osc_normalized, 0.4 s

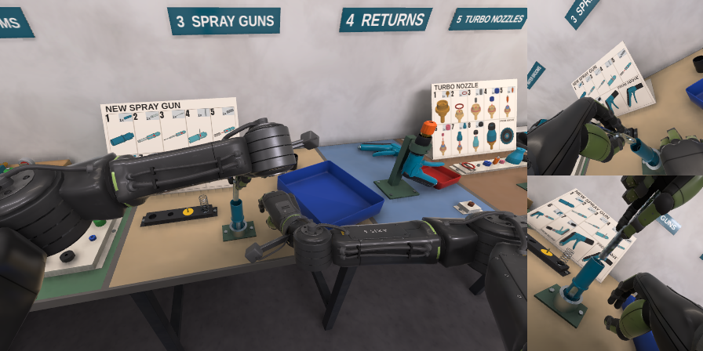R 537 -115 838, 56 7 -83, 82 11 56, 18, tips 15 30 124, 23 63 125, 7 63 125, -10 40 66, -22 39 60. L 534 -42 964, 26 11 -96, -90 -32 -28, 5, tips 15 -36 124, 24 -54 126, 6 -56 125, -10 -43 56, -22 -42 51. Base. Head -11 35. Camera 109 -19 1282, 80 -16 -58, -20 -98 0

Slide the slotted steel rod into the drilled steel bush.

[0.001, 0.003, 0.001, 0.000, 0.000, 0.000, 0.62, 0.000, 0.000, 0.000, 0.000, 0.000, 0.000, 0.000, 0.000, 0.000, 0.000, 0.000, 0.000, 0.000, 0.000, 0.000, 0.003, -0.003, -0.023, 0.013, -0.015, 0.000, 1.00, 0.000, 0.000, 0.000, 0.000, 0.000, 0.000, 0.000, 0.000, 0.000, 0.000, 0.000, 0.000, 0.000, 0.000, 0.000, 0.000, 0.000, 0.000, 0.000, 0.000]
